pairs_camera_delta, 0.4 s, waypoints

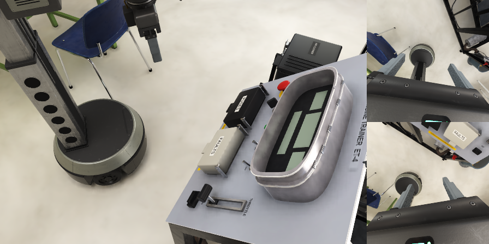R -72 -187 708, 13 58 81, 21 78 -59, 73. L -86 -670 977, 5 59 81, 27 77 -58, 110. Camera 1660, -5 -59 -81

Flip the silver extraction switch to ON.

R: position x=+36 y=+63 z=-15 rotation rx=+2.0 ry=+17.7 rz=-0.7 grip=-37 | L: position x=+0 y=+1 z=-1 rotation rx=+0.1 ry=+0.0 rz=+0.0
